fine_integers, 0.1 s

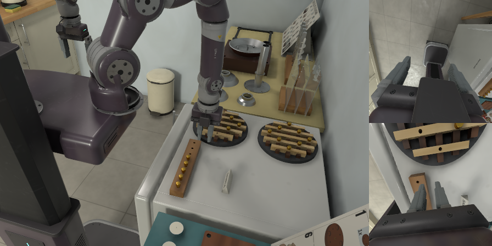R 255 -395 71, 0 0 -100, 1 -100 0, 24. L 387 147 231, 0 0 -100, 0 -100 0, 94. Base. Camera -475 -504 704, 76 19 -62, 27 -96 3
25454,-39476,7108,-31385,-193,-10,2378,38703,14697,23124,-31413,6,28,9400,0,0,0

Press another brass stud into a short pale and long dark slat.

20714,-37553,6819,-31356,-178,49,2378,38715,14714,23114,-31423,5,3,9400,-8,-9,2
